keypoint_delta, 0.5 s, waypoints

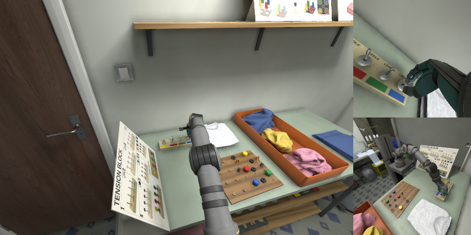R 81 613 718, 0 100 0, -6 0 100, 21, tips 11 22 104, 20 56 105, 5 56 105. Base. Camera 1482, 0 56 83, 100 0 0

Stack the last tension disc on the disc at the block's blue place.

R501502500499501514500501484t501510498i499495499m500495498
